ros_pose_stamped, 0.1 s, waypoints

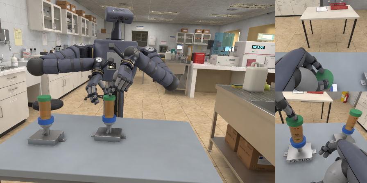R 445 -89 133, 31 39 -87, 77 -63 0, 69, tips 15 5 124, 24 89 126, 6 89 125, -10 40 66, -21 39 59. L 589 -52 208, 8 -53 -85, -99 -15 -1, 7, tips 15 -31 124, 15 -62 126, 6 -43 74, -10 -40 66, -21 -39 60. Base. Camera 1373 -81 408, -95 18 -24, 17 98 5
right_pose: {position: {x: 0.4454, y: -0.0890, z: 0.1330}, orientation: {x: -0.874, y: -0.413, z: -0.232, w: 0.111}}
right_gripper: {position: 0.0693}
right_thumb: {thumb_x: 0.0150, thumb_y: 0.0046, thumb_z: 0.1242}
right_index: {index_x: 0.0238, index_y: 0.0888, index_z: 0.1255}
right_middle: {middle_x: 0.0063, middle_y: 0.0890, middle_z: 0.1255}
right_ring: {ring_x: -0.0096, ring_y: 0.0400, ring_z: 0.0659}
right_little: {little_x: -0.0214, little_y: 0.0390, little_z: 0.0595}
left_pose: {position: {x: 0.5890, y: -0.0520, z: 0.2076}, orientation: {x: 0.727, y: -0.627, z: 0.212, w: 0.179}}
left_gripper: {position: 0.0071}
left_thumb: {thumb_x: 0.0148, thumb_y: -0.0306, thumb_z: 0.1245}
left_index: {index_x: 0.0152, index_y: -0.0619, index_z: 0.1258}
left_middle: {middle_x: 0.0062, middle_y: -0.0434, middle_z: 0.0737}
left_ring: {ring_x: -0.0098, ring_y: -0.0402, ring_z: 0.0660}
left_little: {little_x: -0.0212, little_y: -0.0387, little_z: 0.0597}
base: {forward: 0.0000, left: 0.0000, turn_left: 0.000}

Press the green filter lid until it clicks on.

right_pose: {position: {x: 0.4454, y: -0.0890, z: 0.1330}, orientation: {x: -0.874, y: -0.413, z: -0.232, w: 0.112}}
right_gripper: {position: 0.0695}
right_thumb: {thumb_x: 0.0147, thumb_y: 0.0054, thumb_z: 0.1242}
right_index: {index_x: 0.0238, index_y: 0.0890, index_z: 0.1255}
right_middle: {middle_x: 0.0063, middle_y: 0.0895, middle_z: 0.1255}
right_ring: {ring_x: -0.0096, ring_y: 0.0401, ring_z: 0.0657}
right_little: {little_x: -0.0210, little_y: 0.0390, little_z: 0.0594}
left_pose: {position: {x: 0.5894, y: -0.0520, z: 0.2071}, orientation: {x: 0.731, y: -0.624, z: 0.210, w: 0.179}}
left_gripper: {position: 0.0000}
left_thumb: {thumb_x: 0.0158, thumb_y: -0.0416, thumb_z: 0.1215}
left_index: {index_x: 0.0172, index_y: -0.0499, index_z: 0.1218}
left_middle: {middle_x: 0.0062, middle_y: -0.0440, middle_z: 0.0731}
left_ring: {ring_x: -0.0098, ring_y: -0.0402, ring_z: 0.0640}
left_little: {little_x: -0.0213, little_y: -0.0397, little_z: 0.0577}
base: {forward: 0.0001, left: 0.0000, turn_left: 0.000}
